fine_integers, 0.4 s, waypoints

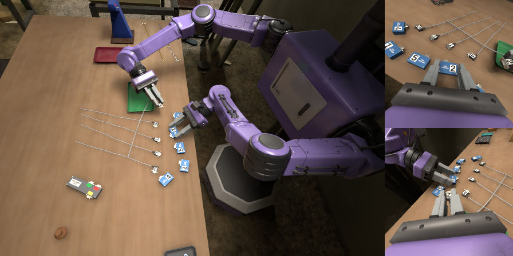R 533 -206 64, -37 84 -39, 92 40 0, 14. L 490 -89 19, 81 15 -57, 18 -98 0, 44. Camera 625 302 705, -25 -48 -84, -95 30 11
53312,-20565,6425,-11209,-17138,-7396,1391,49041,-8907,1948,-26999,-2427,-14081,4372

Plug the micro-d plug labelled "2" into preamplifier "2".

53345,-20547,6519,-11207,-17139,-7397,0,49043,-8900,3948,-27219,-1814,-14190,3387
